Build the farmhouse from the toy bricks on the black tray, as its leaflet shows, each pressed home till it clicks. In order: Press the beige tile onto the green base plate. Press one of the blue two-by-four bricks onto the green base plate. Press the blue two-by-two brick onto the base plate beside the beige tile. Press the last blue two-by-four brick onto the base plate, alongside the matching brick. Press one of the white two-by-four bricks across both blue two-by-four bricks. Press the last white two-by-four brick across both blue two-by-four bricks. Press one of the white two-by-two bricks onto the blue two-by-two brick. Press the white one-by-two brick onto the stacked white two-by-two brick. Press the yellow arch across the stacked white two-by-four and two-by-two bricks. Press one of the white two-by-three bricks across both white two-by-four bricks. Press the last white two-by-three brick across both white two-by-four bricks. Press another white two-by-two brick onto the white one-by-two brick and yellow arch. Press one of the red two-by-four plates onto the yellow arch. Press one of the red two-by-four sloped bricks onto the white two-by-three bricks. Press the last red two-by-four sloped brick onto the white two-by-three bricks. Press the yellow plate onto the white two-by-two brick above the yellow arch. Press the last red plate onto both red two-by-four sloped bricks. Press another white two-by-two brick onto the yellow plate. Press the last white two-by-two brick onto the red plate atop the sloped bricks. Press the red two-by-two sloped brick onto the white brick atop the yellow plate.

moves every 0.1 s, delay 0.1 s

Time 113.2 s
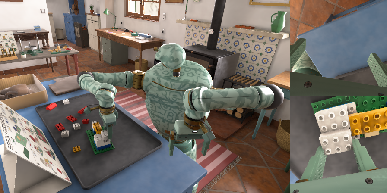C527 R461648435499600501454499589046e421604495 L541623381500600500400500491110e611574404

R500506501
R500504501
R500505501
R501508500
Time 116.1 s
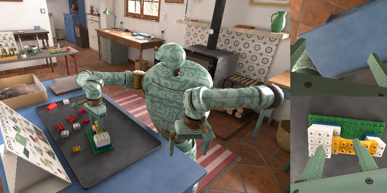C527 R444641440500600500423500564049e418606505 L541623382500600500400500491110e611574404

R445510517500468501500
R445515518500468501500
R447520518501468501500
R453523516501470501500e499513512
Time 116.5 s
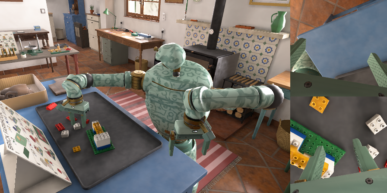C527 R420644446500600499402501520049e415614515 L541623382500600500400500491110e611574404

R462524513500474501500e500513509
R474523509500481501500
R484520506500489501500
R493513502500495501500
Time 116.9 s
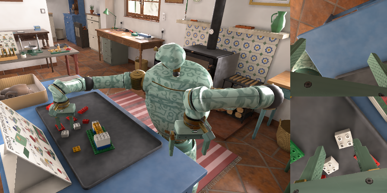C527 R404653451501600500402501482049e415621519 L541623382500600500400500491110e611574404

hold
hold
hold
R500505499
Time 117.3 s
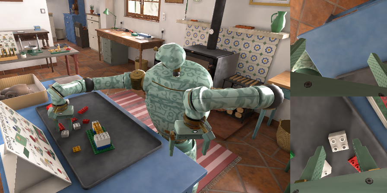C527 R402656451500600500403500478049e415623520 L541623382500600500400500491110e611574404

R500509498
R501513499
R500513500
R500510501
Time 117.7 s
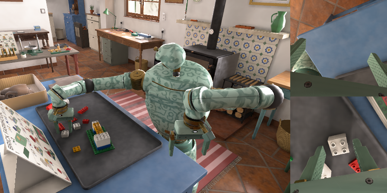C527 R402660450500600500402500478049e415625520 L541623381500600500400500491110e611574404

R500506500500500500460
R501504500500500500460
R501502501500500500460
hold
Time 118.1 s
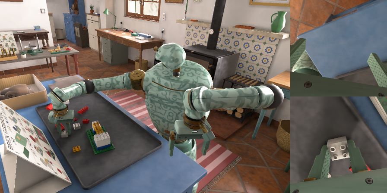C527 R402662450500600500402500478030e415625520 L541623381500600500400500491110e611574404

hold
R500500500
R501496501
R507486502500498500500
R516476503499497500500
